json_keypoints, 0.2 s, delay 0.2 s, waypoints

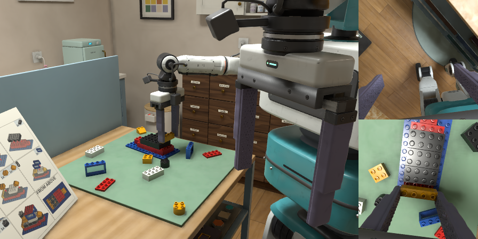R 191 -554 923, 0 0 -100, -89 -45 0, 62. L 339 155 1145, 0 0 -100, 0 -100 0, 128. Base. Camera 599 431 1354, -39 -86 -33, -91 42 0
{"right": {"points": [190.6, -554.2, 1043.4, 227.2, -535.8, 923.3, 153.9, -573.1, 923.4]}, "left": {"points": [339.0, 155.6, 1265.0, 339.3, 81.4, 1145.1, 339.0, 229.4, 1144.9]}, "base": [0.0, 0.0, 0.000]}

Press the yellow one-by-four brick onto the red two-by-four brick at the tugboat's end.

{"right": {"points": [190.9, -554.3, 1039.4, 223.1, -538.1, 919.3, 158.4, -570.7, 919.5]}, "left": {"points": [338.7, 155.3, 1264.7, 338.9, 81.1, 1144.8, 338.7, 229.1, 1144.6]}}
